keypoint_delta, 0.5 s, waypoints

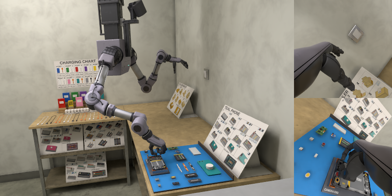R 38 622 1236, 0 100 0, 100 0 4, 4, tips 15 32 109, 22 59 110, 5 43 72, -11 40 64, -27 38 58. L 288 221 2047, 38 91 18, -92 35 18, 96, tips 15 12 123, 26 -105 124, 5 -106 125, -16 -106 122, -40 -102 103. Base. Camera 665, -1 22 98, 100 5 0

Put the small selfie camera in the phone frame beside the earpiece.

R499494492505500503496500499t500509500i499491500m500500502r500500502l500500502 L500500500t500500500i500500500m500500500 B500500500
